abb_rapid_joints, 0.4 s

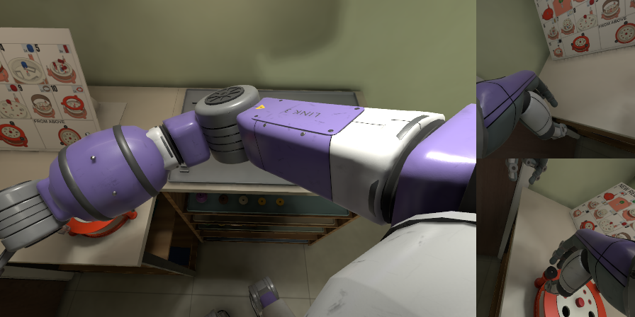R joints 82 -6 -92 86 24 -69 68, 417 240 69, 3 7 -100, 84 53 6, 31, tips 15 24 125, 24 70 126, 6 70 125, -10 41 65. L joints 95 92 -93 111 57 -41 45, 440 445 133, 0 0 -100, -98 -18 0, 22, tips 15 -21 124, 15 -72 125, 6 -43 74, -10 -40 66. Torso joints 463. Base. Head -29 60. Camera 130 -33 534, 44 -25 -86, -49 -87 0
T_ROB_R: MoveAbsJ [81.7,-6.2,-91.7,85.7,23.9,-69.0,68.0], vmax, fine, tool0;
T_ROB_R: g_MoveTo 31.2;
T_ROB_R: Set_thumb [14.9,23.9,124.6];
T_ROB_R: Set_index [24.0,70.2,125.8];
T_ROB_R: Set_middle [5.9,70.0,125.2];
T_ROB_R: Set_ring [-9.8,40.5,65.2];
T_ROB_L: MoveAbsJ [95.1,92.3,-92.7,110.9,56.7,-41.5,45.3], vmax, fine, tool0;
T_ROB_L: g_MoveTo 21.5;
T_ROB_L: Set_thumb [14.7,-21.0,124.4];
T_ROB_L: Set_index [15.5,-72.2,125.0];
T_ROB_L: Set_middle [5.9,-42.9,74.1];
T_ROB_L: Set_ring [-10.1,-40.1,65.8];
Set_torso [463.0];
Set_base [0.0,0.0,0.0];
Set_head [-29.2,59.6];

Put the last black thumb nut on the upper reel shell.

T_ROB_R: MoveAbsJ [83.4,-1.6,-90.6,92.6,26.1,-70.2,66.1], vmax, fine, tool0;
T_ROB_R: Set_thumb [15.0,23.2,124.7];
T_ROB_R: Set_index [24.0,70.3,125.8];
T_ROB_R: Set_middle [5.9,70.1,125.2];
T_ROB_R: Set_ring [-9.8,39.7,65.7];
T_ROB_L: MoveAbsJ [95.1,92.3,-92.6,111.0,56.5,-41.6,45.5], vmax, fine, tool0;
T_ROB_L: g_MoveTo 21.4;
T_ROB_L: Set_thumb [14.6,-21.1,124.4];
T_ROB_L: Set_index [15.4,-71.5,125.0];
T_ROB_L: Set_middle [5.9,-43.1,74.4];
T_ROB_L: Set_ring [-10.1,-40.2,65.7];
Set_base [0.0,0.1,0.0];
Set_head [-29.3,59.6];
